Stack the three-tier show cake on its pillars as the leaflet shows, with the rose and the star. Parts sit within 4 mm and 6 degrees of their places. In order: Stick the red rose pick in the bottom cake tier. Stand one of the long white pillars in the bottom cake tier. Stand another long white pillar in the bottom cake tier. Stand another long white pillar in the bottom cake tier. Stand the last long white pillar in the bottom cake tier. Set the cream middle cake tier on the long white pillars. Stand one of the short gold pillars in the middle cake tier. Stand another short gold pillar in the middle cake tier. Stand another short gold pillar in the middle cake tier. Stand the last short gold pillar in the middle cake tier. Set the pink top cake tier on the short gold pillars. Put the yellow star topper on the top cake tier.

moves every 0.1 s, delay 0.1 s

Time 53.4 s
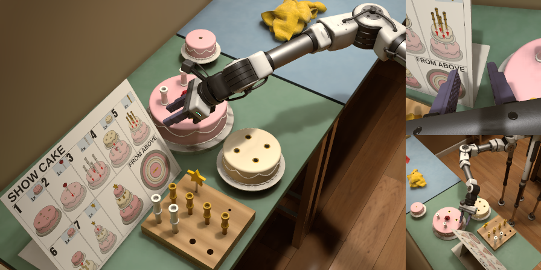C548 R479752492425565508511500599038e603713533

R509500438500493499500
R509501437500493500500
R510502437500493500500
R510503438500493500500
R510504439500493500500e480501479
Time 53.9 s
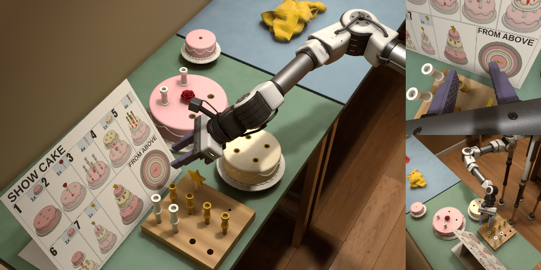C548 R485752456425566498497500600042e592712523

R509506442500493500500e479500476
R505506452500494500500
R502507465500496500500
R499505481500498500500
R499503492
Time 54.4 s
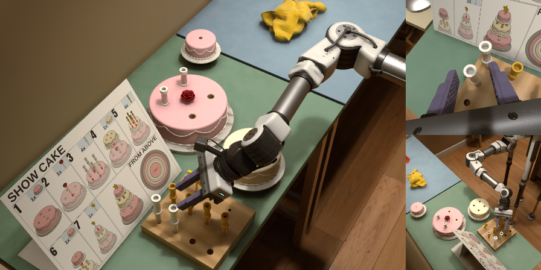C548 R488756434425566491488500599042e584713513

R499501498500499500500
hold
hold
hold
R494510500
R489519499
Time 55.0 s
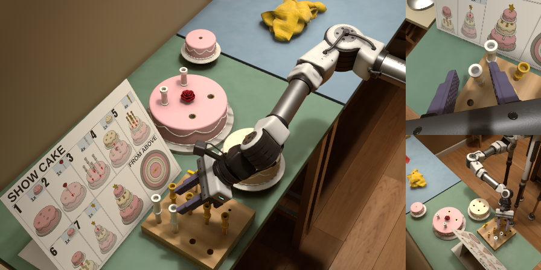C548 R487756433425566491488500599042e583714512

R487523498
R489519499500500500474
R494512499
R498505500
hold
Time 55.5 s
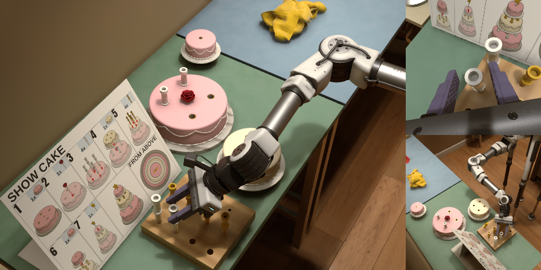C548 R482765433425566491488500599042e581719509

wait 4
R500500500500500500494
hold
hold
R500487500
R500472501e502482502
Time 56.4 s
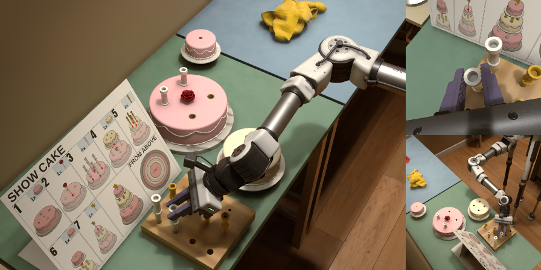C548 R482765433425566491488500599021e581718510

R500455504500502500500e503472502
R500446510500504500500e505469503
R500446525500508500500e509469507
R501454542500512500500
R502469557500517500500
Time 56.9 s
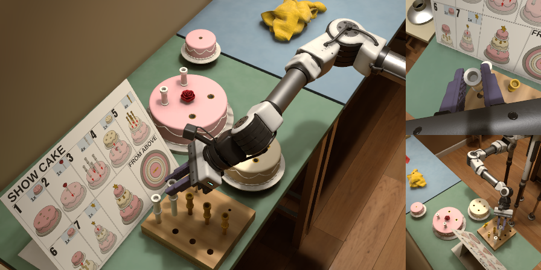C548 R482741440425566497496500600021e585703513

R503485566500520500500
R504497569500520500500
R507503570500518499500
R512505569500516499500
R515506567500513500500
